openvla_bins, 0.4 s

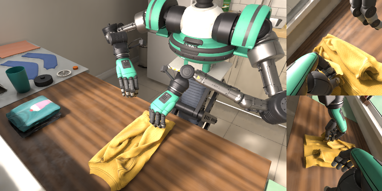R -51 -23 801, 0 82 58, 36 54 -76, 49, tips 15 15 124, 21 79 125, 4 79 125, -13 80 121, -28 82 109. L 57 102 726, -1 81 58, 82 -32 47, 0, tips 16 -45 123, 16 -59 126, 4 -54 125, -13 -50 122, -27 -52 109. Base. Camera 563, 0 -82 -58

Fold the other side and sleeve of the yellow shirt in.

128 128 128 128 128 128 131 128 128 128 128 128 128 128 128 128 128 128 128 128 128 128 129 125 140 128 126 127 1 128 128 128 128 128 128 128 128 128 128 128 128 128 128 128 128 128 128
